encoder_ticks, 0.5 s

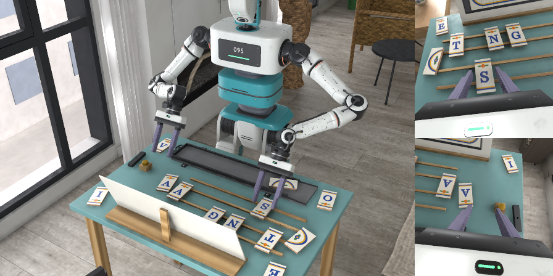R joints 33 33 -47 117 21 -91 53, 518 -163 86, 56 0 -83, 0 -100 0, 70. L joints 33 62 -55 108 32 -52 52, 546 330 38, 63 -1 -77, -1 -100 0, 67. Torso joints 398. Base. Camera 1787 922 1168, -71 -47 -52, -54 84 -4
2428,2424,1511,3378,2288,1018,2650,70,2424,2759,1421,3277,2409,1454,2640,67,398,0,0,2048

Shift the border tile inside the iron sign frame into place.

2428,2424,1511,3377,2288,1018,2650,70,2454,2957,1381,3344,2841,1617,2105,67,398,0,0,2048
